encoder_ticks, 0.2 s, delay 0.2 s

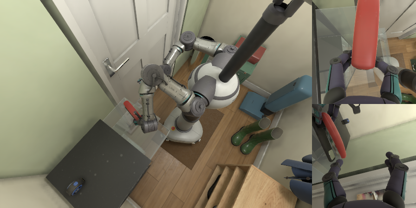R joints 86 1 77 94 -51 21 -32, 301 223 1032, 18 98 5, 18 -8 98, 76, tips 0 -44 96, 8 43 97, -8 43 97. L joints 123 4 -68 137 102 -81 -62, 227 350 942, 56 -13 -82, -22 -98 0, 22, tips 0 16 95, 8 -17 97, -8 -17 96. Torso joints 316. Camera 19 481 1708, 22 -31 -92, -80 -60 1
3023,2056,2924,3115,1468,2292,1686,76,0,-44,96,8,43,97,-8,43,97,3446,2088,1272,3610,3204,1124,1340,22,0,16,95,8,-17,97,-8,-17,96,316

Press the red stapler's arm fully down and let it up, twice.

3020,2062,2924,3121,1465,2292,1687,76,0,-45,96,8,43,97,-8,44,97,3265,2224,1476,3492,3407,1161,1234,7,0,-15,74,8,14,77,-8,12,82,318
